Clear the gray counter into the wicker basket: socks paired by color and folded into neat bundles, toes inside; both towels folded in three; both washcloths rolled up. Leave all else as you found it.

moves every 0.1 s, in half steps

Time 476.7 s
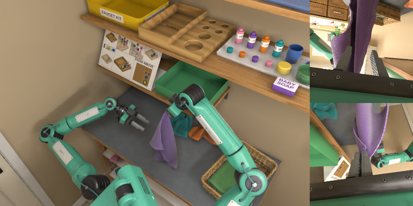C546 R509713445464583543437512423002e580721365 L481765466582537458547497588040e352775462

hold
hold
hold
hold
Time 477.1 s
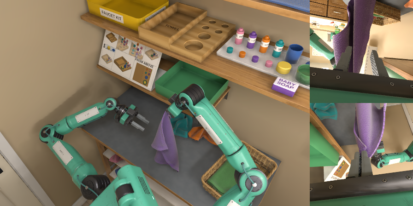C546 R509713445464583543437512423002e580721365 L481765466582537458547497588040e352775462

hold
hold
hold
hold
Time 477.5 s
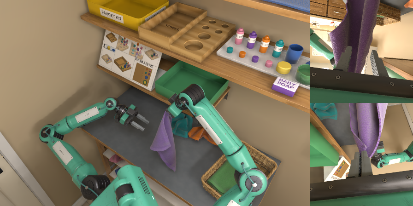C546 R509713445464583543437512423002e580721365 L481765466582537458547497588040e352775462

hold
hold
hold
hold
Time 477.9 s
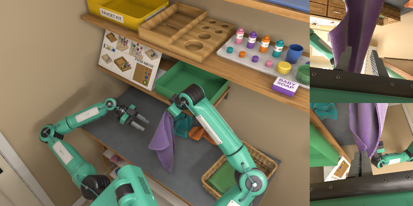C546 R509713445464583543437512423002e580721365 L481765466582537458547497588040e352775462

hold
hold
hold
hold
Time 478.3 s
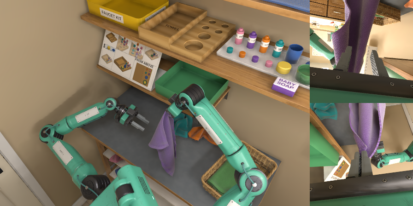C546 R509713445464583543437512423002e580721365 L481765466582537458547497588040e352775462

hold
hold
hold
hold
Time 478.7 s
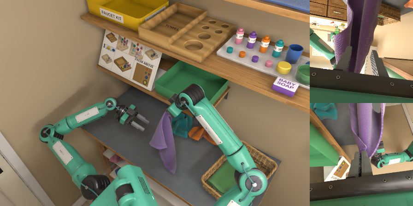C546 R509713445464583543437512423002e580721365 L481765466582537458547497588040e352775462

hold
hold
hold
hold
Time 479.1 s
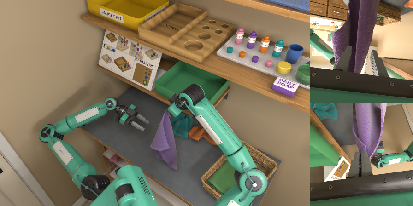C546 R509713445464583543437512423002e580721365 L481765466582537458547497588040e352775462

hold
hold
hold
hold
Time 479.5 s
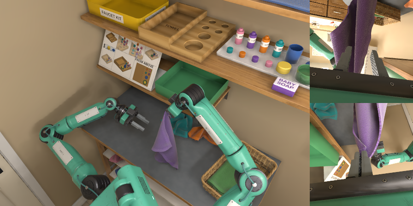C546 R509713445464583543437512423002e580721365 L481765466582537458547497588040e352775462

hold
hold
hold
hold
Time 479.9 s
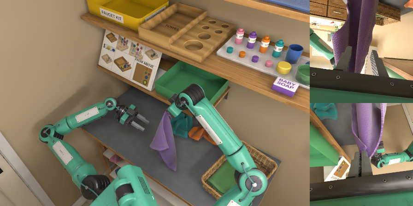C546 R509713445464583543437512423002e580721365 L481765466582537458547497588040e352775462

hold
hold
hold
hold
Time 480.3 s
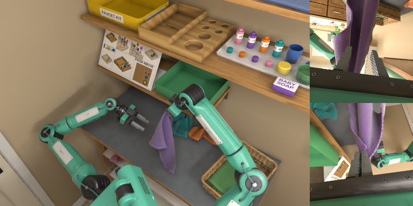C546 R509713445464583543437512423002e580721365 L481765466582537458547497588040e352775462

hold
hold
hold
hold
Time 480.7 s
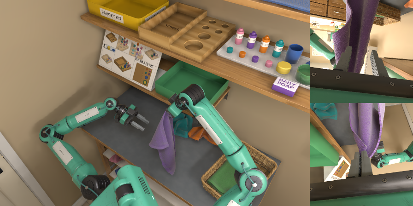C546 R509713445464583543437512423002e580721365 L481765466582537458547497588040e352775462

hold
hold
hold
hold
